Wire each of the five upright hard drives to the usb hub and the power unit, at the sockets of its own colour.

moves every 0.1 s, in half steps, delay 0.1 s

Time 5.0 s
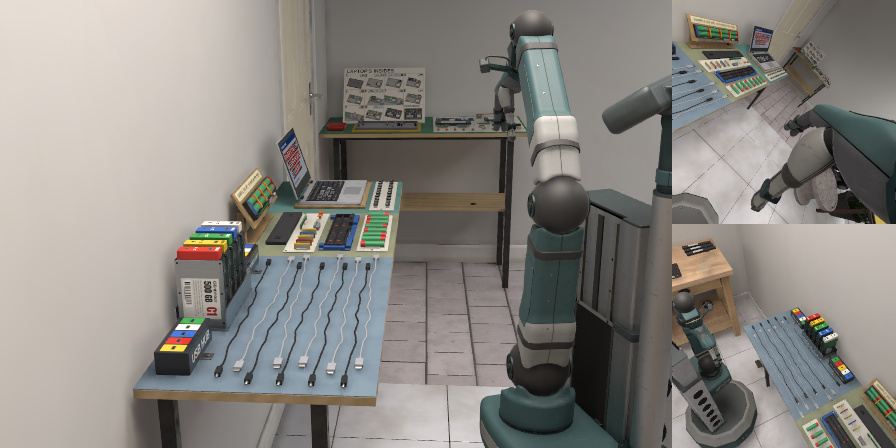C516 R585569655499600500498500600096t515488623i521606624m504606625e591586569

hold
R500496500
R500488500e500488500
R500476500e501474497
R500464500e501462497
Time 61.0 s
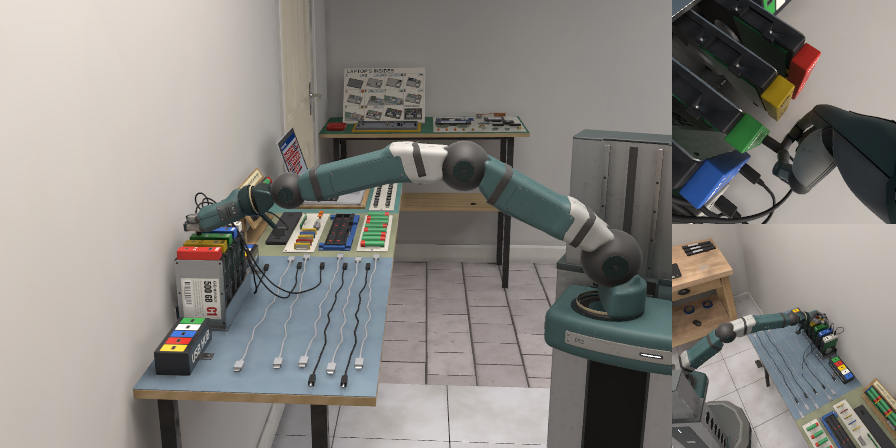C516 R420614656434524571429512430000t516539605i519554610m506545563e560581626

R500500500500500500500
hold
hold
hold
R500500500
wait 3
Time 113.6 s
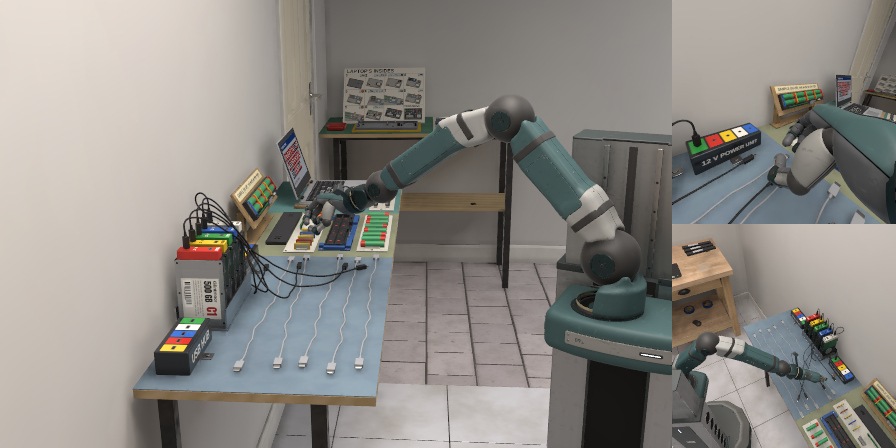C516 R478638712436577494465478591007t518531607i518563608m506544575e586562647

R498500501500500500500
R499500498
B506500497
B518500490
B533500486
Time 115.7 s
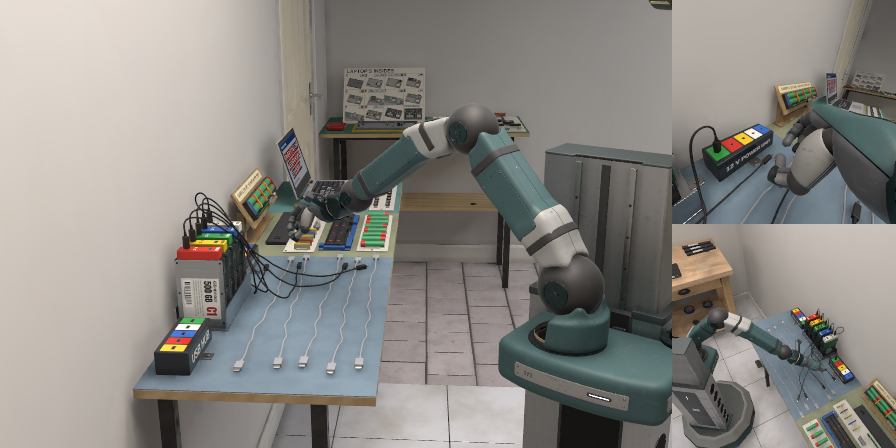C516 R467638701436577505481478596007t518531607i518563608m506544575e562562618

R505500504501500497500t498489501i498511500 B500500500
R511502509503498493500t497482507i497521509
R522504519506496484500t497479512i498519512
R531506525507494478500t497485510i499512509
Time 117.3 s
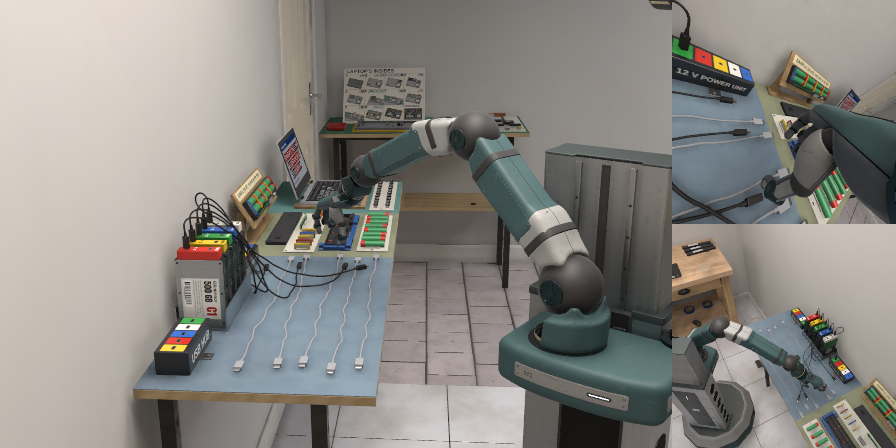C516 R491646721494599511439488578044t515507619i515587620m507544574e565567628

R524520522502486482500
R517516515501492487500
R513512508500494493500
R506506506
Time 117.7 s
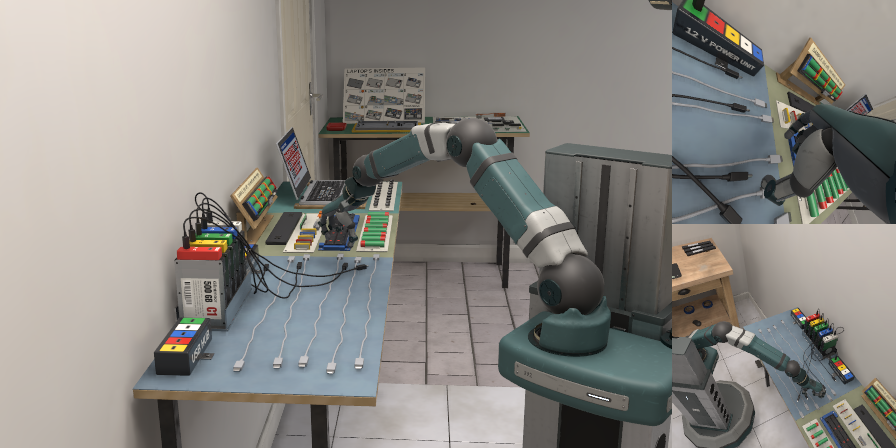C516 R497651726507599512430497571044t515507619i515587620m507544574e564571632

hold
R501502502500500500500
hold
hold
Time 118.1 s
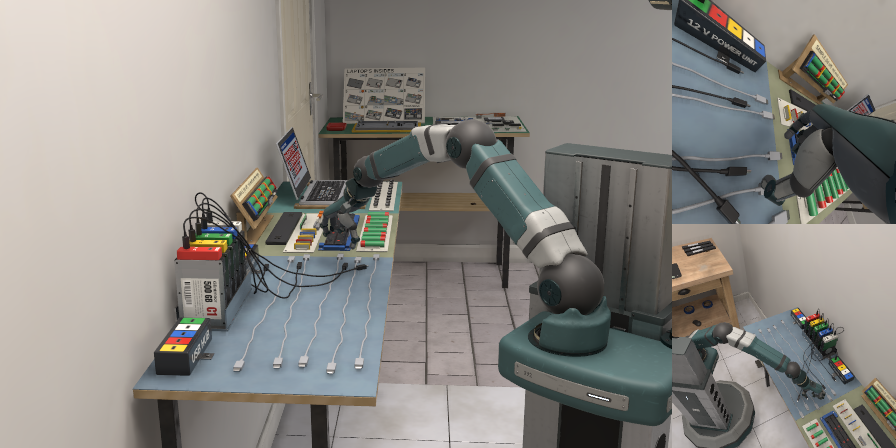C516 R498651726509599513429497570044t515507619i515587620m507544574e564572633

hold
R508502490499500498500t501507493i501488488
R514506481t501512487
R519508478496500498500t501511488i501490490
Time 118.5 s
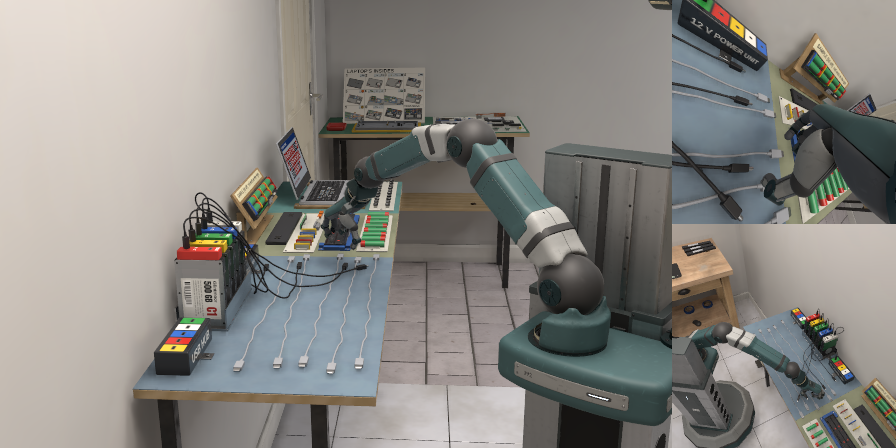C516 R499652725509599512429498570036t516511616i516579614m507544574e565571633

R522508476495500496500t501508493i500499497
R524510474495500496500t500500498i500498499
R524510474496500498500t500500499
R524510474495502496500t500504499i501494498m500500498
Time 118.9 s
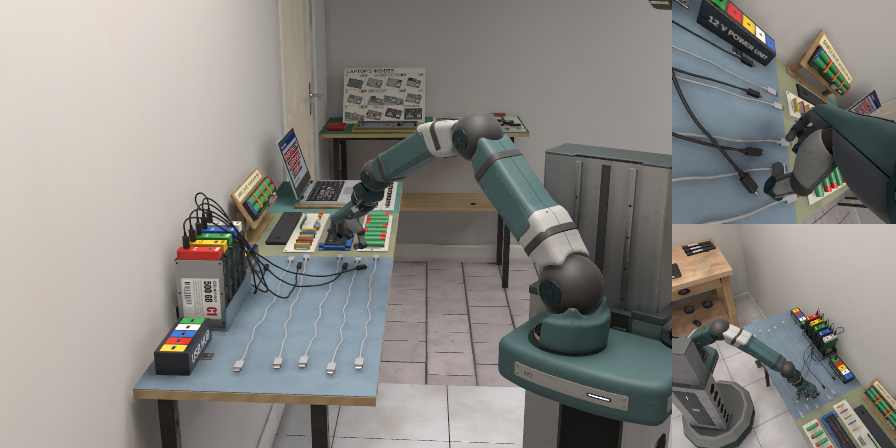C516 R504654720512599509429502570025t516519607i516574608m507544574e567568630

R524510474495502496500t500501500i500498500m499500500
R523512473495500496500t501506499i501494498m500500498
R522512476496500498500t501500500i500502501m500500501
R518520481496502498500
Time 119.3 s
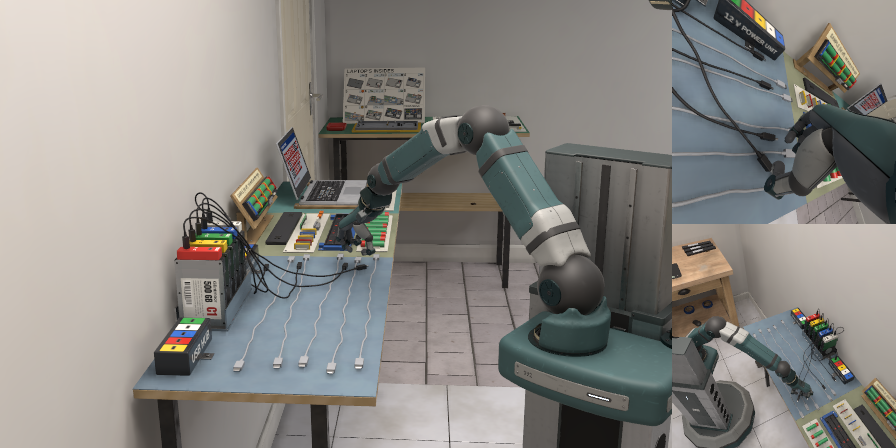C516 R509656714514599506429506570019t517523606i517569606m506544573e569564627

R514526486m500500502
R506532491
R504532495
R508520490
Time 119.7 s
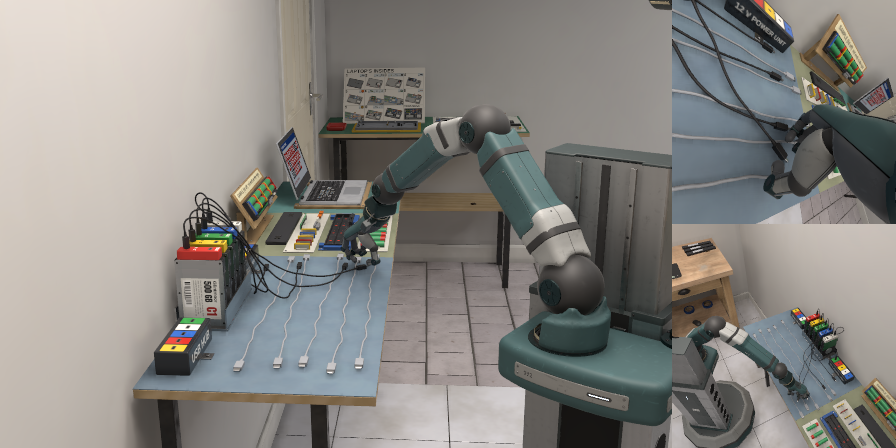C516 R511663711514599504430507571021t517521606i517572608m506544574e570564627

R514508481
R515500480
R515500480
R515502480
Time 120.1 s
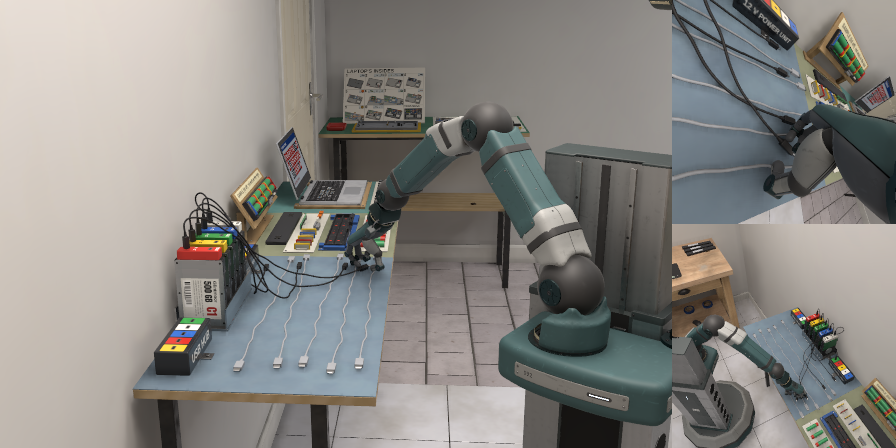C516 R514664707514599505430507571022t517521606i517572608m506544574e570562626

R515500480
R515500480
R512496482t500505500i500498500
R506482491i499500500
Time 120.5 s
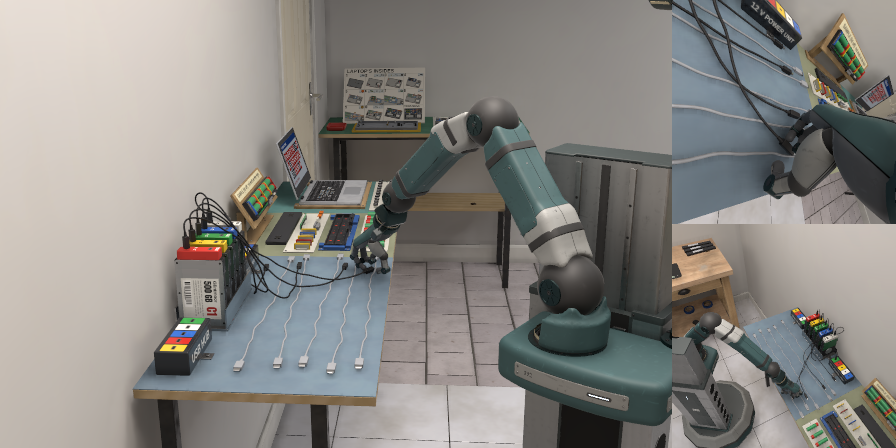C516 R517664703514599505430507571022t517521606i517572608m506544574e572559623

R498468501
R497454507501502502500i500501500
R499448506502506506500t500501500
R501458504503508508500t500501500
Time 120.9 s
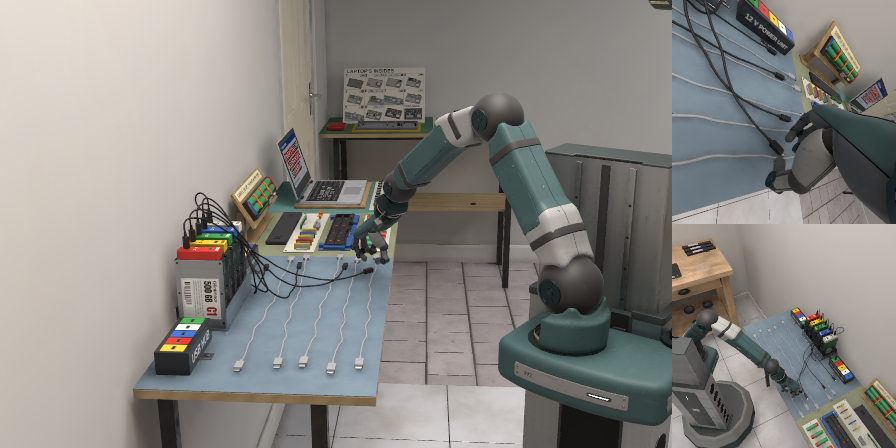C516 R517657703513599505431506572017t517526606i517572608m506544574e574557620

R499476503504506507500t500499500i500498500
R499488503503504505500t500503499i501493498m500500498
R499492503t500502500i500495500m500499500
R501496502501502502500i500495500m500499500
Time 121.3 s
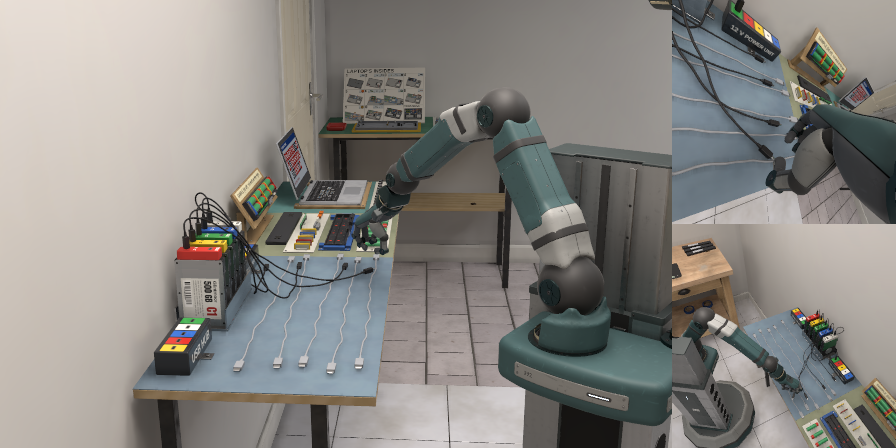C516 R517652704509599507434501575013t517528606i517568607m506544574e576555617

Rt500502499i500497499m500500499
Rt500500501i500498500m500501500
Rt500501499i500497499m500501499
Rt500499501i500500501m500500501
Rt500502499i500497499m499500500
Rt501499501i500501501m500500501
hold
Rt500499501
hold
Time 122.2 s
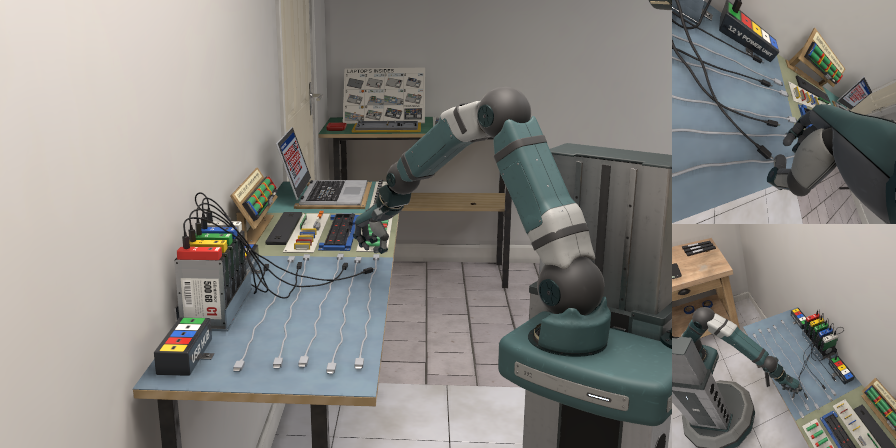C516 R517651704508599507434500575010t518529606i518565608m506544574e577554617

hold
R494502499502496499500t500502499i500498499
R490504499502492496500t500504498i500496498m500500498
R483508500506486494500t500501500i500499500m499500500
R477516498509482492500t500503499i500498499m500500499
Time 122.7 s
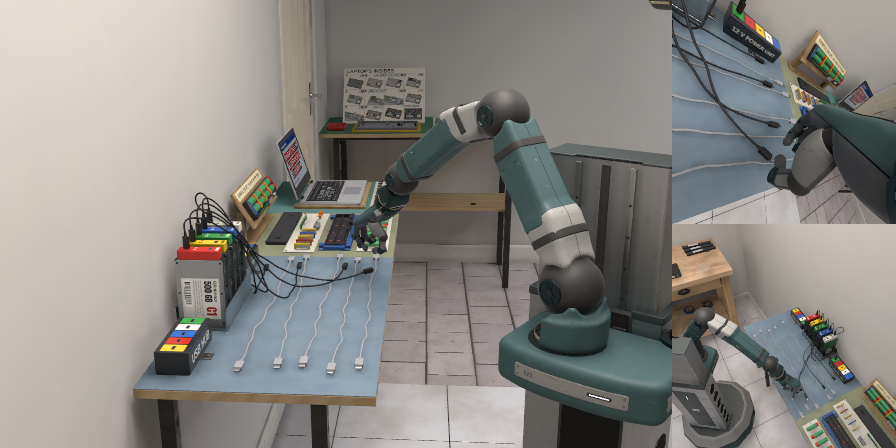C516 R516652704509599508432500573008t517531606i518563607m506544574e576555617

R479530497508484494500t500504499i500497499m500500497
R484542498505490497500t500499501i500501501m500500501
R492542498t500499500i500499500m500500501
R496536501t500497501i500501501m500500502
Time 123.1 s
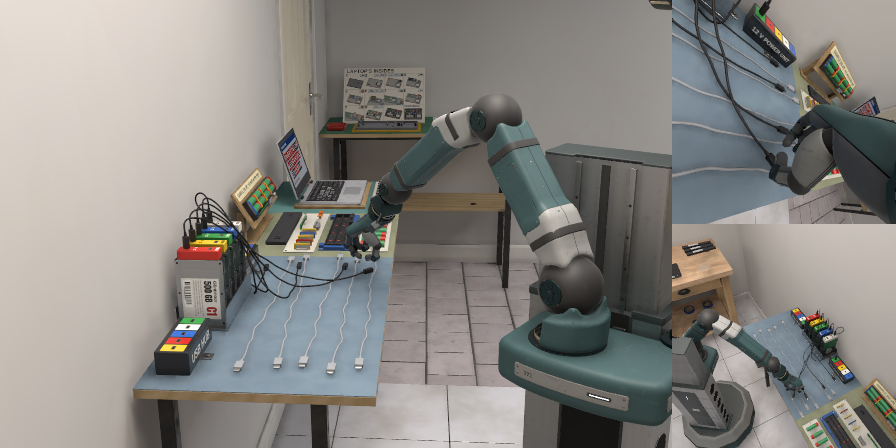C516 R512658704513598515424500565004t518534605i518561606m506544571e573557620

R500528500m500500501
R502524499m500500501
R502516496
R504508495
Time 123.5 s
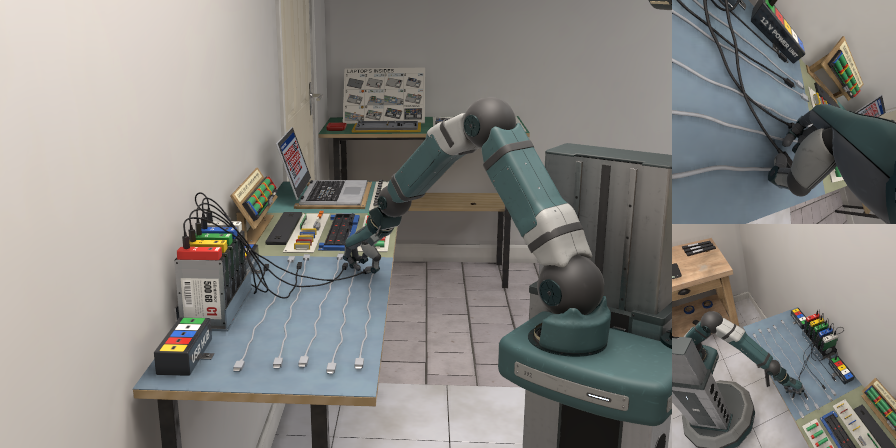C516 R512665704513598515424500565007t517531606i518562607m506543574e571560622

R504506495
R503508498
hold
hold
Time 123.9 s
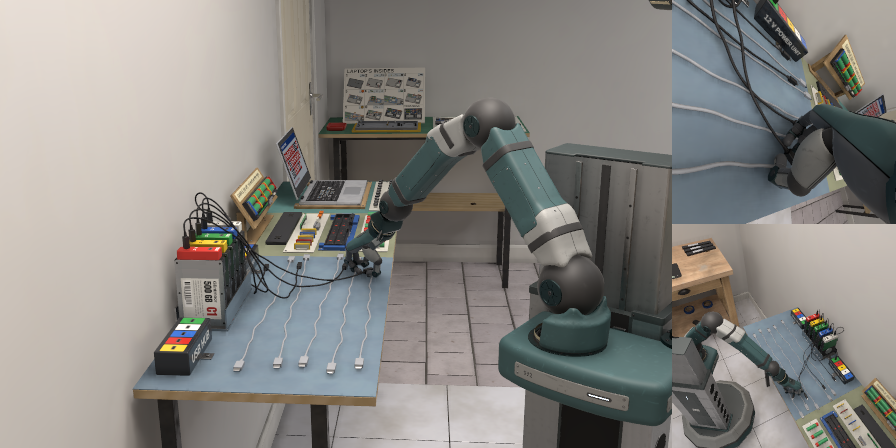C516 R513666703512598515424500565007t517531606i518562607m506543574e571560623

Rt500504501i500496501
hold
Rt500504500i500495500
Rt500503500i500495500
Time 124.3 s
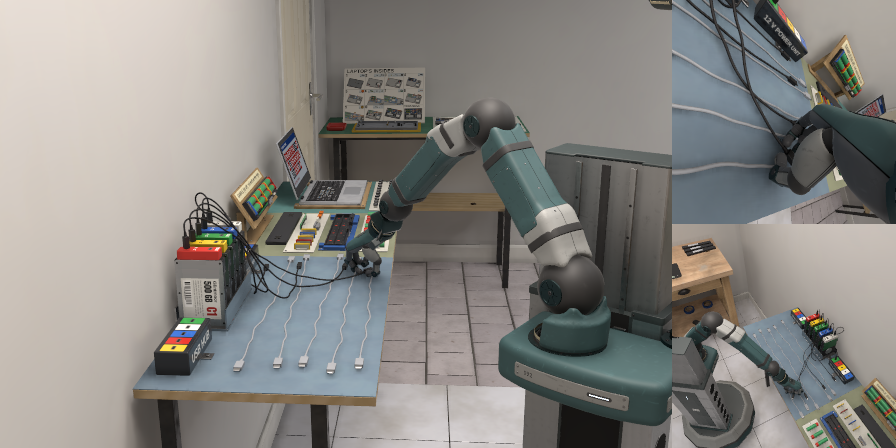C516 R513666703512598515424500565003t517534607i518560608m506543574e571560623

Ri500495500
Rt500502500i500495500
Rt500497500i500495500
Ri500495500
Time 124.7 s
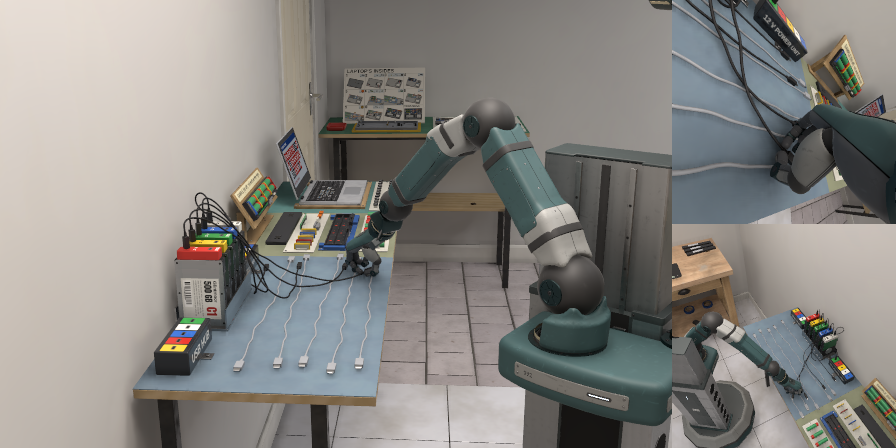C516 R513666703512598515424500565000t517536607i518557608m506543574e571560623

Ri500495500
Ri501495500
Ri501495499
Ri501495499
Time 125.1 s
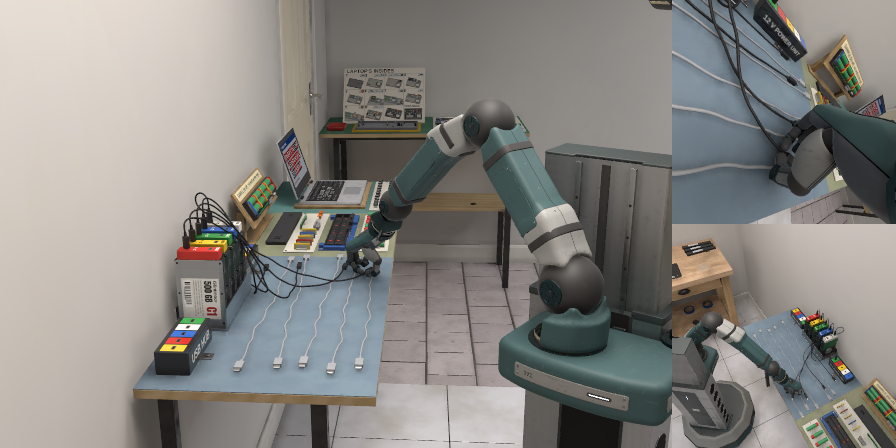C516 R513666704512598515424500565000t517533607i519553608m506543574e571560623

Ri500499500
Rt501503499i500498499
Rt501506498i501496498m500500497
Rt501506497i501495497
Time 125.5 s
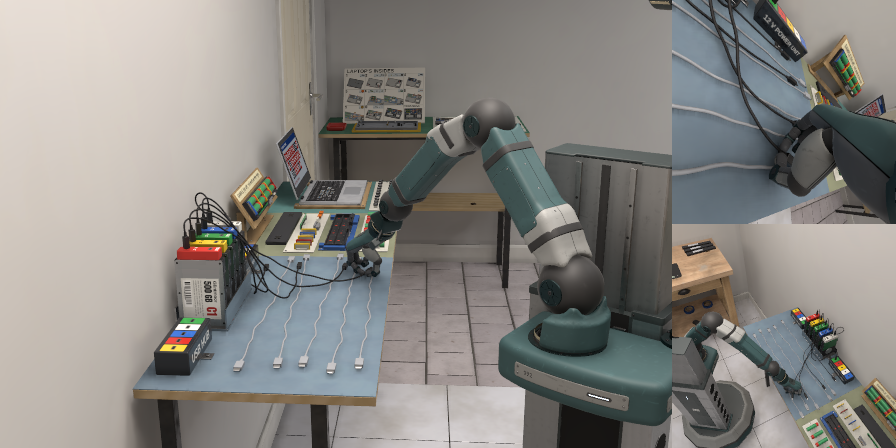C516 R513666703512598515424500565000t518533607i519551608m506543574e571560623

Rt501506497m500500497
Rm500500497
Rm500500497
Rm500500497
Rm500500497
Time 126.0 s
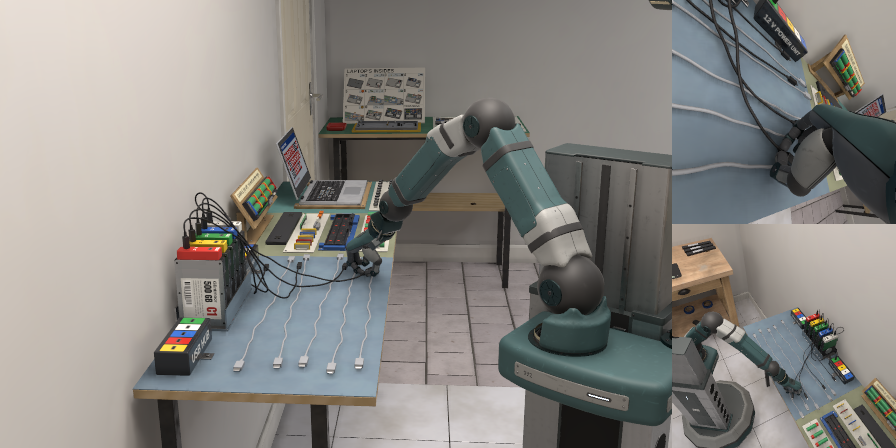C516 R513666703512598515424500565000t518535606i520551607m506544569e571560623

R501502497t501507497i501493497m500500497
R499488498t502514492i503487491
R494472499498500501500t503522486i505480485m500501498
R487454502499502503500m500501498
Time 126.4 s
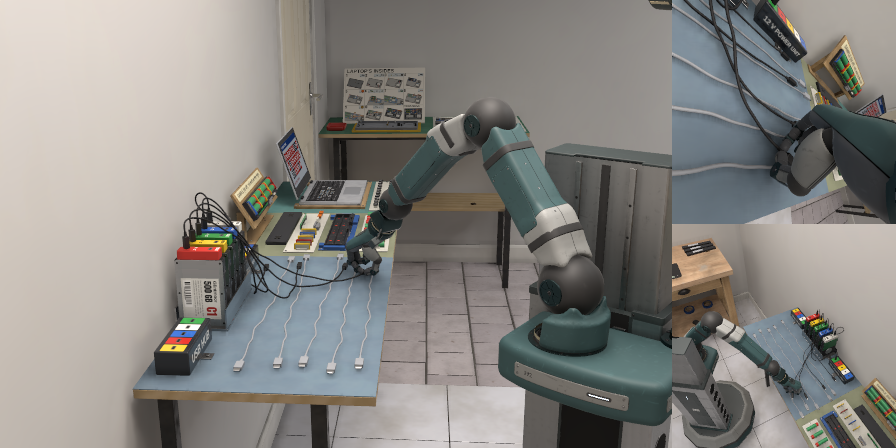C516 R512664703512598515424500565000t518535606i519550607m506544566e571560622

R482446502499504506500t502518489i504484488m500501498
R477440501499512513500t502514492i503487491m500500497
R471440500497518521500t501512494i502490493m500501498
R468444500498522526500
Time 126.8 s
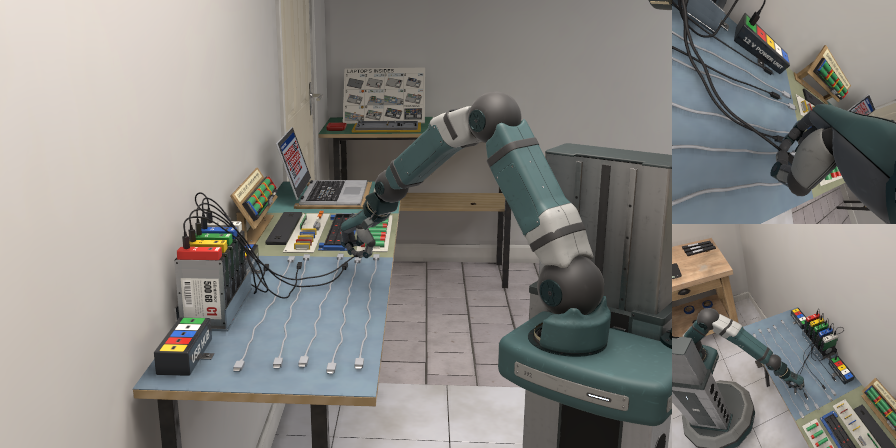C516 R508653703506599513429495570000t517536606i519550607m507545563e573557619

R468448500497524528500i502489493
R471450500496524529500
R473452499496522529500
R471456500496522529500
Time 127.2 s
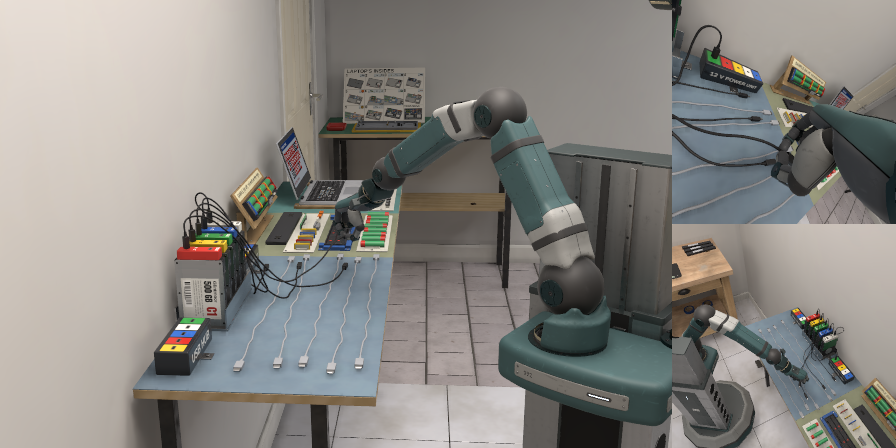C516 R501641703487599511444484581000t517536606i520550608m506546562e574554615

R469458501494520531500
R467464501494520531500
R464468500495518532500
R463474498494516531500
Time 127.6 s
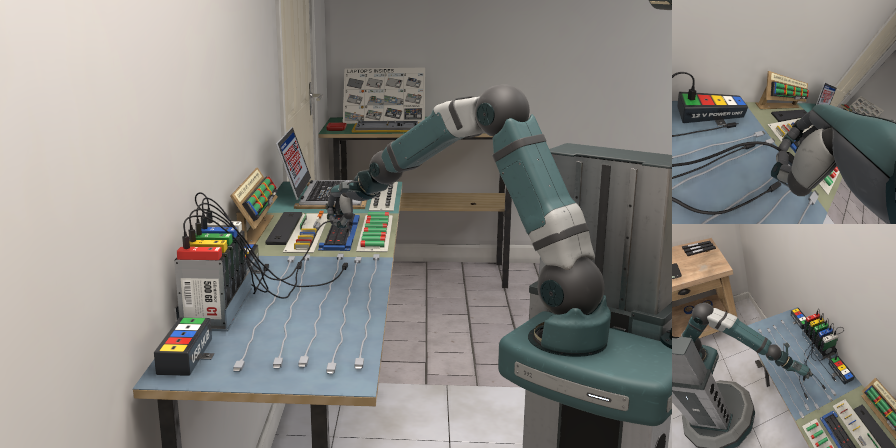C516 R493632704466594510462477590000t517536606i520550608m506546562e575553612

R461478500492516532500t502513493i502488491m500500501
R457484500491516533500t502512494i502489492
R455490501491514533500t502513493i502488491
R455496501491514533500t503515492i503486490
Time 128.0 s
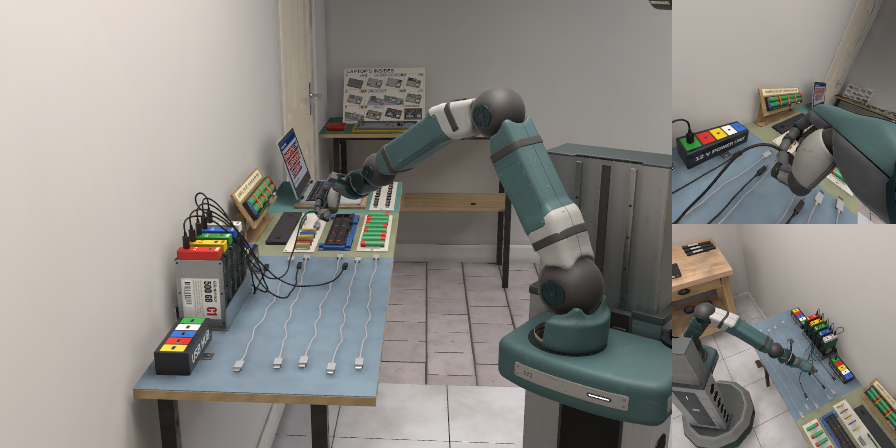C516 R483627704446583510479475595000t517536606i520550607m506546563e573553612

R455500501489512534500t503518490i503484488
R452506501489512534500t503514493i503487491m500500499
R453510502489510534500
R453516502489510534500t503516491i504485489
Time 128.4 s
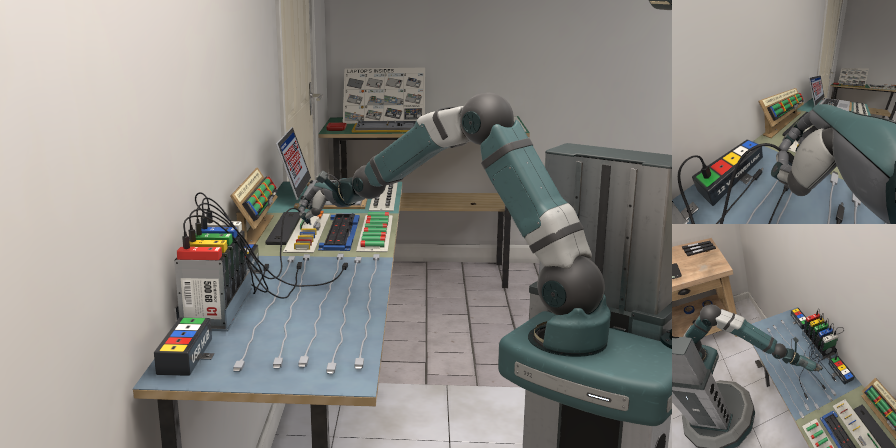C516 R472627704427568509494480598000t517536606i519550608m506546562e568557615

R452518501489508534500t502513494i503488492
R452518501487508535500t502512494i502489492
R453520502486506533500
R449522503486506533500m500500501
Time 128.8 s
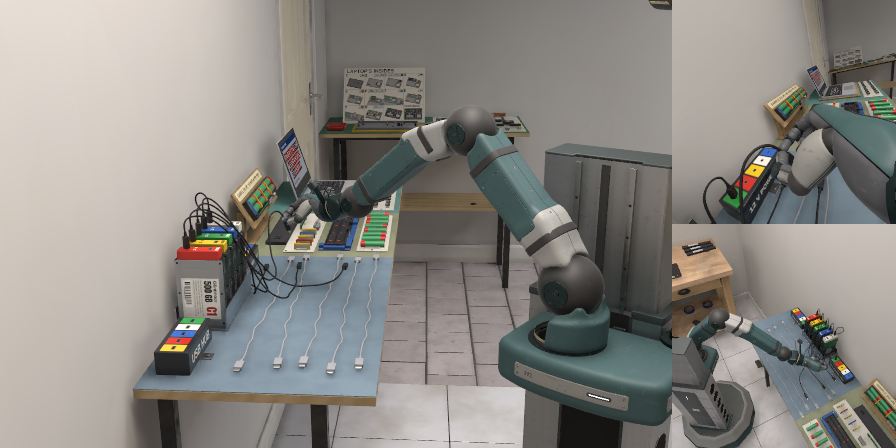C516 R461630704413548509504489599000t517536606i520550608m506545562e562563619

R446522502485504534500
R445522504485504534500
R445520504486502533500
R445522504487500531500t502513493i502488491
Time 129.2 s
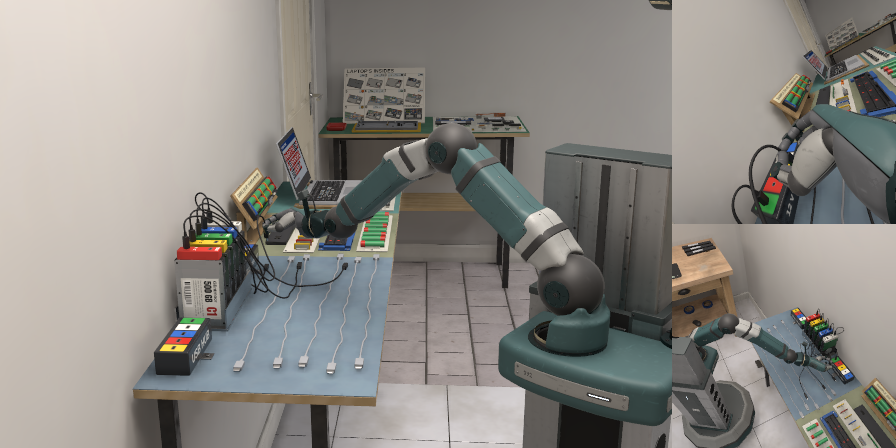C516 R449634705404526507508502600000t517536606i520550608m506546563e553572623

R449522503488500525500i502488492
R451518502491498516500t502514492i502487490
R453514502497496507500t502512494i502489492
R463512503
